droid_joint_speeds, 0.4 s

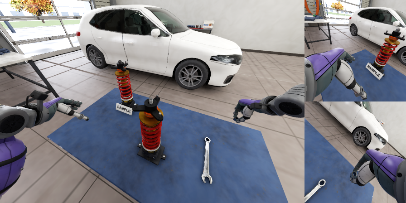R joints 104 70 -78 105 59 -59 44, 565 -321 899, 1 0 -100, 100 -2 1, 6, tips 15 32 124, 15 61 125, 7 45 62, -10 43 56. L joints 19 36 36 138 39 -86 69, 437 372 951, 50 -40 -77, -62 -78 1, 96, tips 15 12 123, 21 -105 124, 4 -106 126, -12 -107 122. Torso joints 378. Base. Camera 186 15 1266, 75 14 -65, 18 -98 0

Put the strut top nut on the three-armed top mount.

[0.27, -0.14, 0.09, 0.40, 0.18, -0.39, 0.06, 1.00, 0.000, 0.000, 0.000, 0.000, 0.000, 0.000, 0.000, 0.000, 0.000, 0.000, 0.000, 0.000, -0.01, -0.01, 0.00, 0.00, -0.01, 0.01, -0.01, 0.00, 0.000, 0.000, 0.000, 0.000, 0.000, 0.000, 0.000, 0.000, 0.000, 0.000, 0.000, 0.000, 0.004, 0.000, 0.000, 0.000]
